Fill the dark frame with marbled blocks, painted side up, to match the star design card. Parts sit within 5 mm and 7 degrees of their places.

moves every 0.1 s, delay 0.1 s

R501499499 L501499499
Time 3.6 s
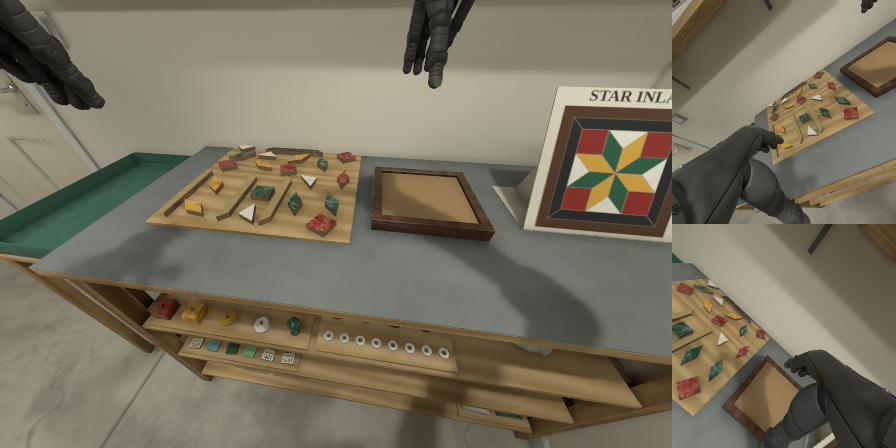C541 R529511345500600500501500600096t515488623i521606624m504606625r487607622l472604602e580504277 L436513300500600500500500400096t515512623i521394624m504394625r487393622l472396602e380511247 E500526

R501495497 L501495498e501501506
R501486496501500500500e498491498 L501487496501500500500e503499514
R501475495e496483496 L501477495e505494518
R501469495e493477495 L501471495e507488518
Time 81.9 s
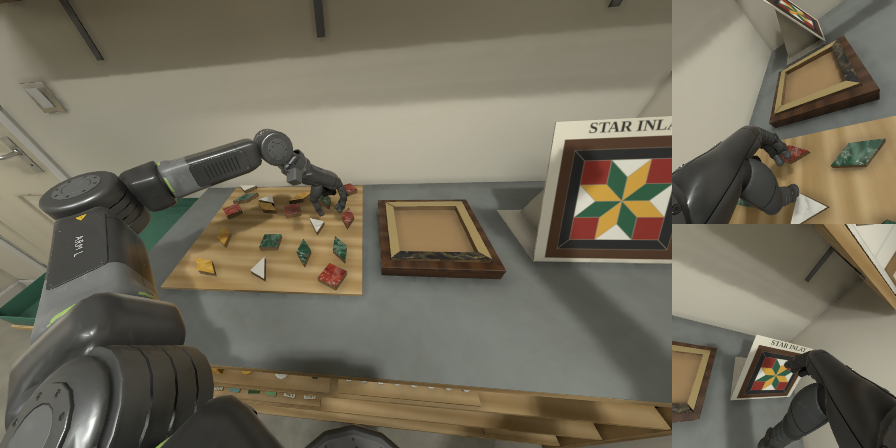C541 R601515321500600500558500581096t515488623i521606624m504606625r487607622l472604602e597508234 L485595374500600500407500464037t515479624i524427625m506428625r490460564l479461559e401547322 E536535

L475508504
L485505502
hold
hold
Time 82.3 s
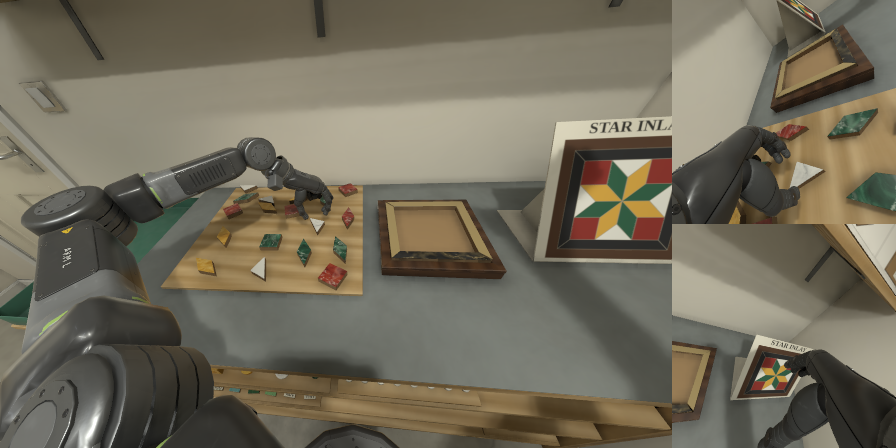C541 R601515321500600500558500581096t515488623i521606624m504606625r487607622l472604602e597508234 L476598376500600500407500463041t515481624i524426625m506425625r490460566l479461559e395551317 E536535

hold
hold
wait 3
L502502495500499500500
L503505492
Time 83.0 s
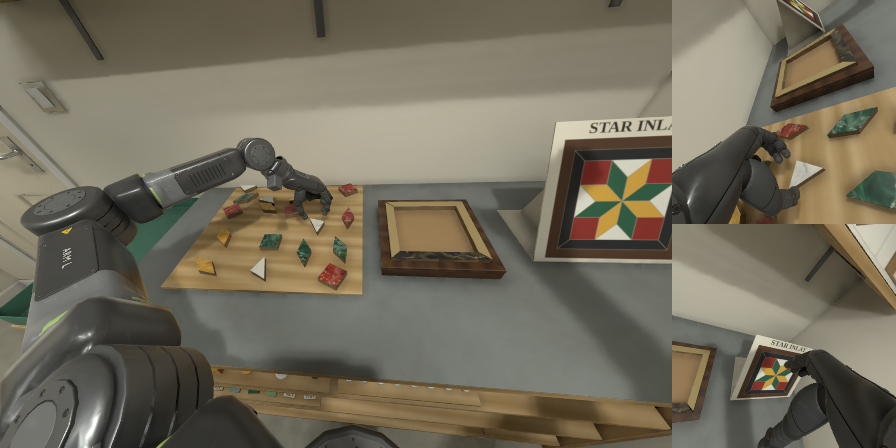C541 R601515321500600500558500581096t515488623i521606624m504606625r487607622l472604602e597508234 L476598376500600500407500463041t515481624i524426625m506425625r490460566l479461559e395551317 E536535

L503510491
L503513492
L502513495
L501509498
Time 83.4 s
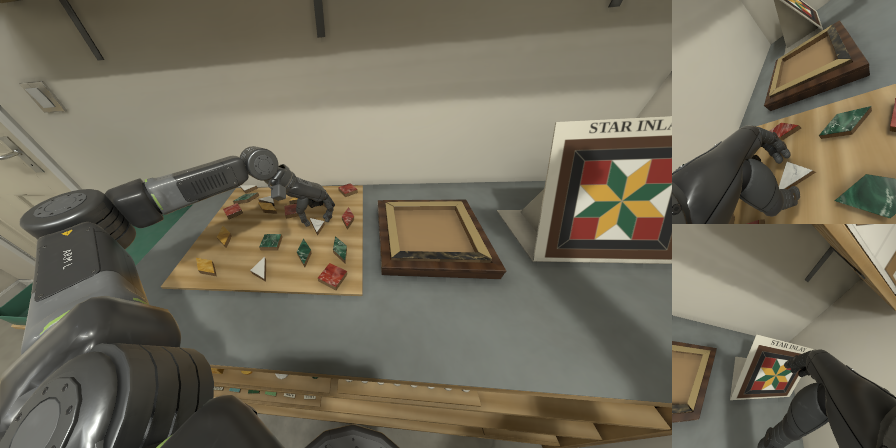C541 R601515321500600500558500581096t515488623i521606624m504606625r487607622l472604602e597508234 L477603373500600500407500462041t515481624i524426625m506425625r490460566l479461560e395551317 E536535

hold
hold
L500499498
Lt500494500i500504500m500505500
hold
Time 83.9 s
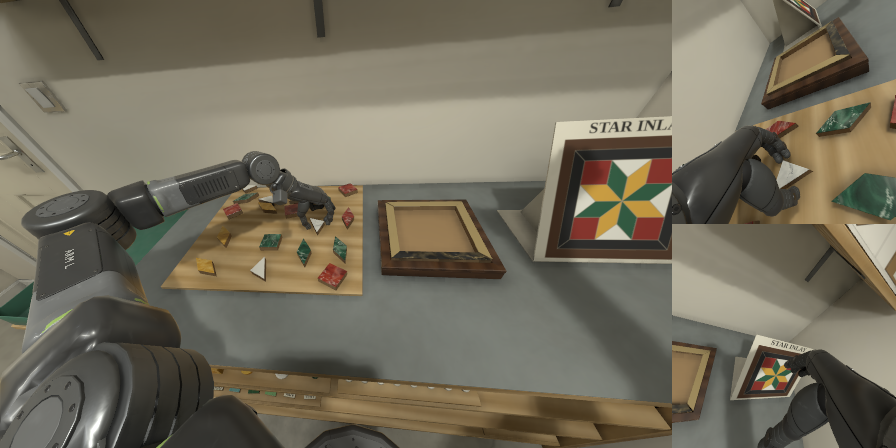C541 R601515321500600500558500581096t515488623i521606624m504606625r487607622l472604602e597508234 L477605373500600500407500462041t515481624i524426625m506425625r490460566l479461559e395552317 E536535

Lt500494500i500504500m500505500
Lt500495500i500504500m500505500
Lt500496500i500504500m500505500
Lt500496500i500504500m500505500
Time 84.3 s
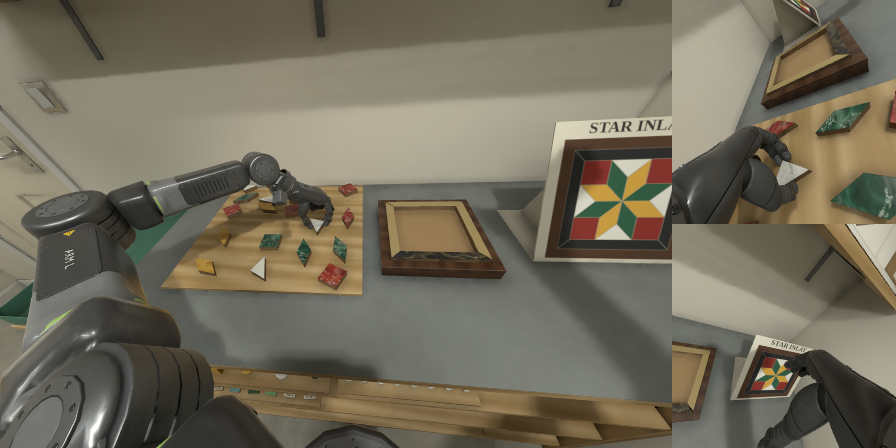C541 R601515321500600500558500581096t515488623i521606624m504606625r487607622l472604602e597508234 L477605373500600500407500462028t515474624i524431625m506431625r490460566l479461560e394552317 E536535

Lt500499500i500499500m500501500
Lt501491497i500502499m500503498r500499499l500500499
Lt501484495i499506498m500507497r500500497l501500497
Lt502480494i499510498m499510496
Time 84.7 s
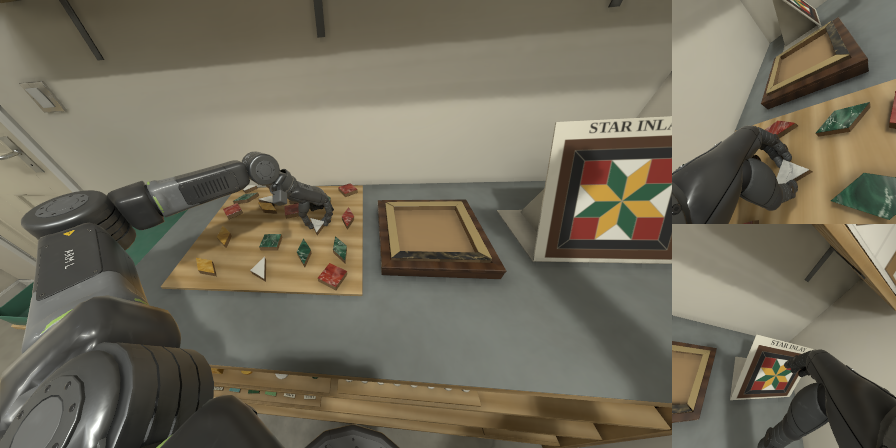C541 R601515321500600500558500581096t515488623i521606624m504606625r487607622l472604602e597508234 L477605373500600500407500462024t515472624i524432625m506433625r490460565l479461559e394552317 E536535

L501494499t501483495r500500497l501499497
L501487499t501483495r500500497
L508480498r500500497l500500498
L520478497501501500500r500500497l500500498
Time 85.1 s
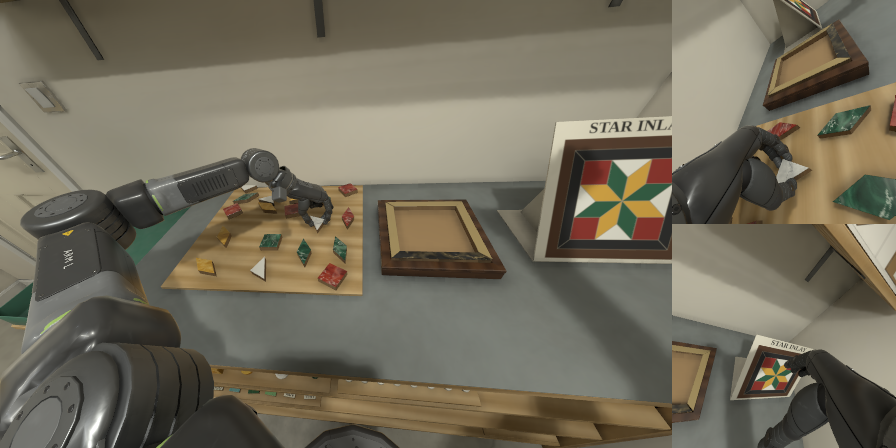C542 R601515321500600500558500581096t515488623i521606624m504606625r487607622l472604602e597508234 L477602373500600500407500462022t515470624i524433625m505434625r490460561l479460555e395552317 E536535

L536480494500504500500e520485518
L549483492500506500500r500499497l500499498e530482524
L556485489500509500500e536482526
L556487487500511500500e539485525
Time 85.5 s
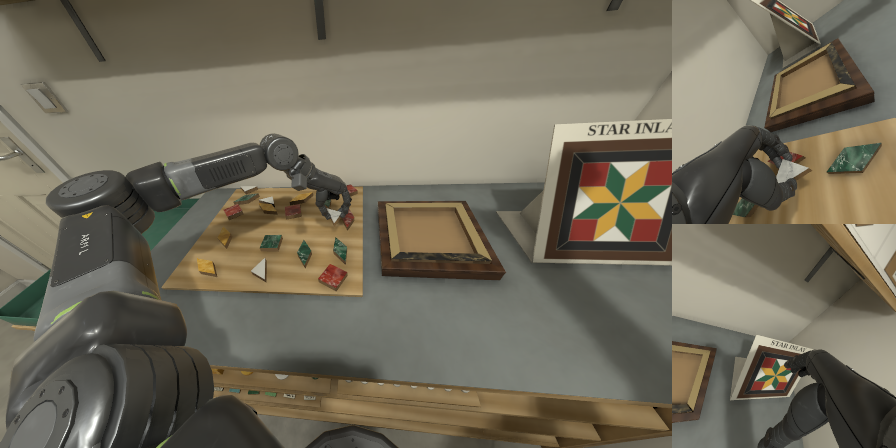C541 R602516321500600500558500581096t515488623i521606624m504606625r487607622l472604602e597508234 L493596371500600500405500468022t515470624i524433625m505434625r491460558l479460553e402547323 E536535

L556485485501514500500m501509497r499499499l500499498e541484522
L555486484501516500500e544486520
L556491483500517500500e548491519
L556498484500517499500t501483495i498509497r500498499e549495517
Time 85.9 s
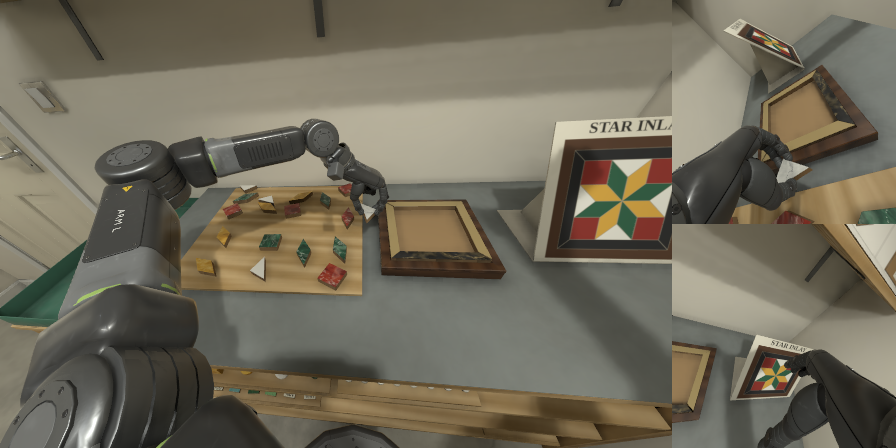C542 R601515321500600500558500581096t515488623i521606624m504606625r487607622l472604602e597508234 L515590365499600500401499488022t515470624i525433625m506434625r490459557l478458551e418540332 E536535

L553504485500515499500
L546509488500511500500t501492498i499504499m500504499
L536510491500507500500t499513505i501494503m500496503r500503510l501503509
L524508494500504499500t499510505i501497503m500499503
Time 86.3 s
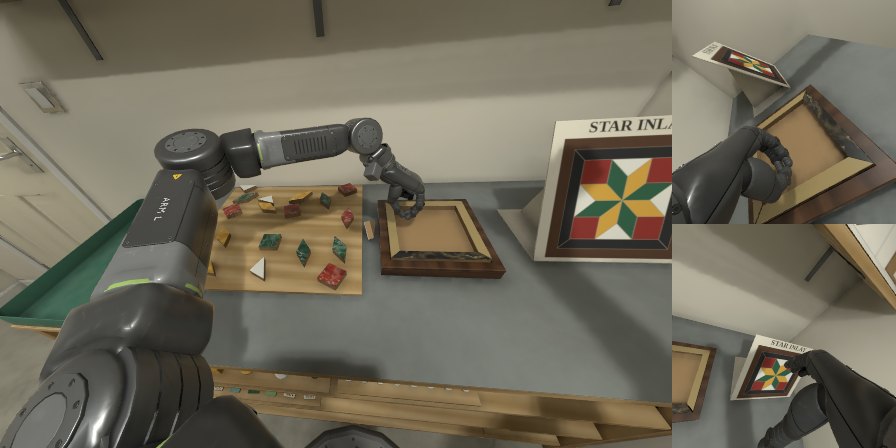C542 R601515321500600500558500581096t515488623i521606624m504606625r487607622l472604602e596508234 L536593360499600500400499507000t516454619i523442623m506444622r490457556l478459551e437539338 E536535

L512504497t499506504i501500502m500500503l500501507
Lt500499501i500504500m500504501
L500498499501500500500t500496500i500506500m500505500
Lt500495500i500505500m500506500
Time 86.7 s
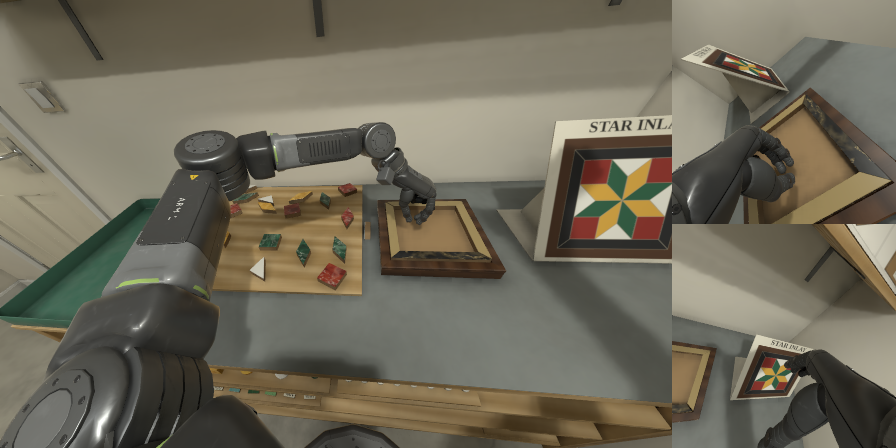C542 R601515320500600500558500581096t515488623i521606624m504606625r487607622l472604602e597508234 L540594359500600500400500509005t515462624i524441625m506444626r490460566l478461560e444541339 E536535

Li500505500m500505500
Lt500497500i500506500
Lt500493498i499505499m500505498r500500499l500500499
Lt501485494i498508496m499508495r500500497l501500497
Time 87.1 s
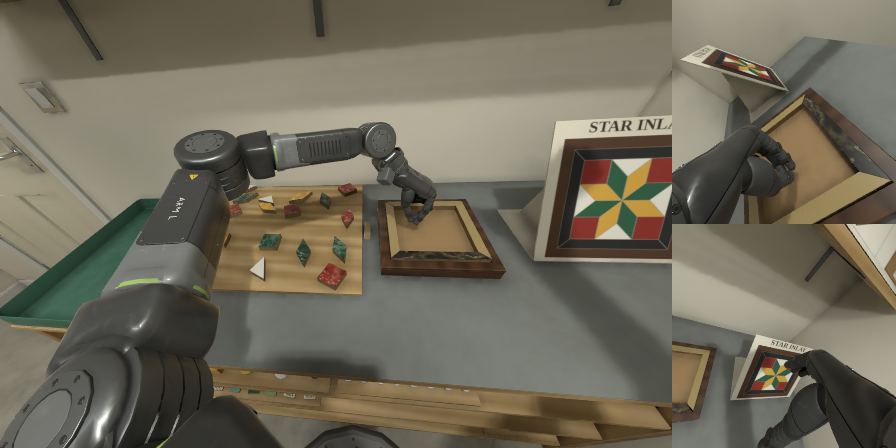C542 R601515320500600500558500581096t515488623i521606624m504606625r487607622l472604602e597508234 L540594359500600500400500510000t515458625i524447626m506449626r490460566l478461560e444541339 E536535

Lt501486495i498506497m499507496
Lt500494498i500503499m500503498r500500497l501499497
Lt500497499i500502499m500502499r500500497l501500498
Lt500499499i500499500l500500498
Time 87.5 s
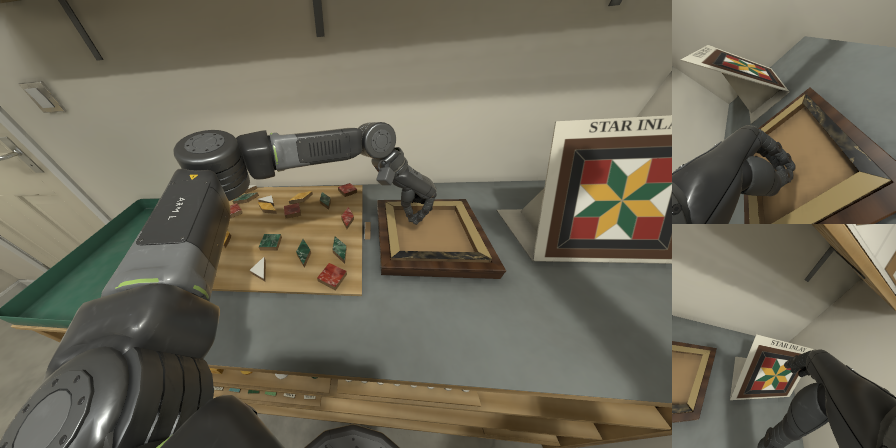C542 R601515320500600500558500581096t515488623i521606624m504606625r487607622l472604602e597508234 L540594359500600500400500510000t515456624i524448625m506449625r490460562l479460556e444541339 E536535

Lt499510502i500486503m499508492r500500499
Lt500525504i498469504m498514475r500500501l500500501
Lt497546500i496457500m499510460r500499503
Lt500543497i494465496m501499462r500499504l500500504
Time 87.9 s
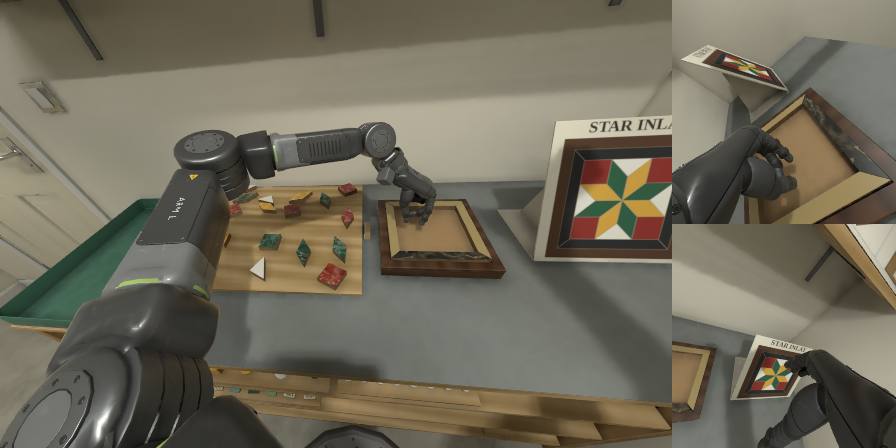C542 R601515320500600500558500581096t515488623i521606624m504606625r487607622l472604602e597508234 L540594359500600500400500510016t515474627i523425629m504462606r490460561l479461555e443541339 E536535

Lt501530495i495477495m501495479
Li495489497m501497493r500500502
Lm501498497l500500501
Lr500500501
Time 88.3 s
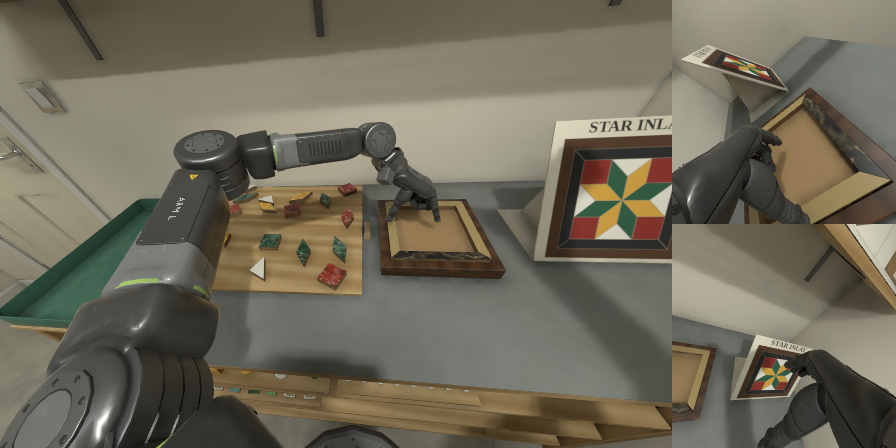C542 R601515320500600500558500581096t515488623i521606624m504606625r487607622l472604602e597508234 L540594359500600500400500510070t515512623i516395624m506458577r490460565l479461559e443541339 E536535

L497498500500500499500t499490501i499504501m500499498
L491498502500500498500t500484501i500509501
L484498505500500496500t500484501i500512501
L479498508499500495500t500487500i500510499
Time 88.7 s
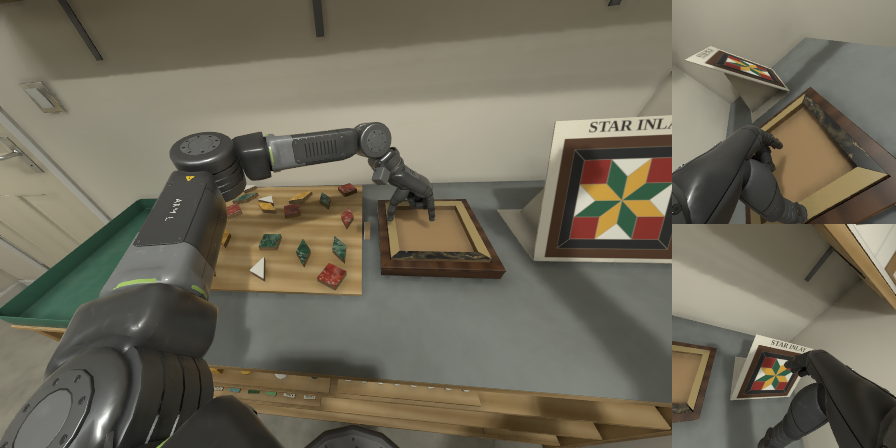C542 R601515320500600500558500581096t515488623i521606624m504606625r487607622l472604602e596508234 L538594360502600500400502510055t515500624i515404626m506457574r490460566l478461559e441541339 E536535

L476498509499501494500t500486500i500510499
L475499509499501494500t500487500i500511500
L475500509500500495500t500488500i500513500
L477500509500500495500t500491500i500512500
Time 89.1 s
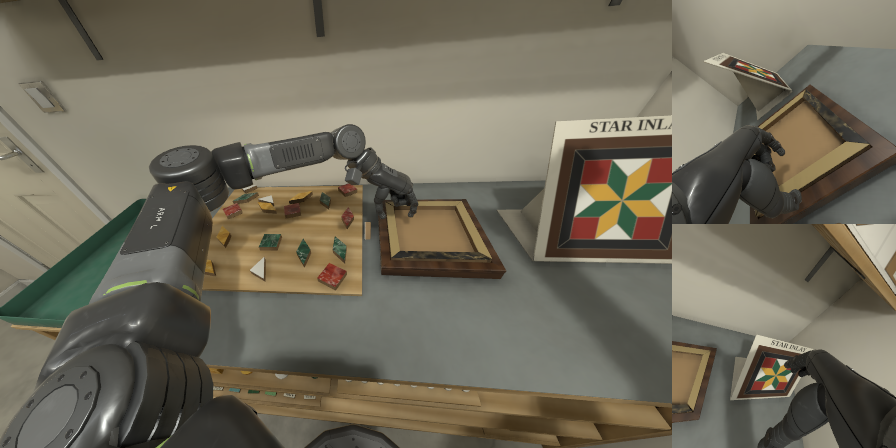C542 R601515320500600500558500581096t515488623i521606624m504606625r487607622l472604602e597508234 L529594364510599499401510510031t515484624i515418625m506457574r490460566l478461559e432545337 E536535

L478501508499501495500t500492500i500512500e481506494
L478502508499501494500t500496500
L478503508499500495500i500504499m500500499r500500499
L478504508499500495500i500502500m500499500r500501500
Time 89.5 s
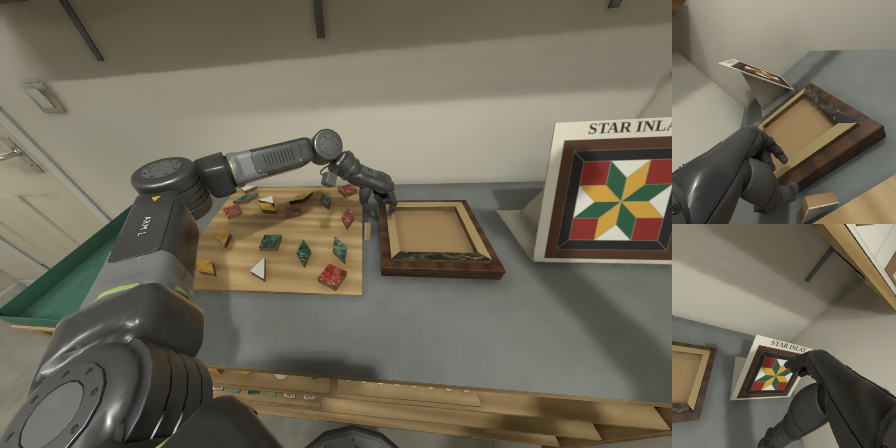C541 R601515321500600500558500581096t515488623i521606624m504606625r487607622l472604602e597508234 L520595368518598498402518511016t515475624i515431625m506457574r490460566l478461559e423549335 E536535

L481503507500500495500t500501500i499500500m500500501r500500501
L484503506500500496500t500496499i500505499m500500499r500500499
L490502503t500498500i500502500m500500501r500499500
L495500501t500498500m500499500
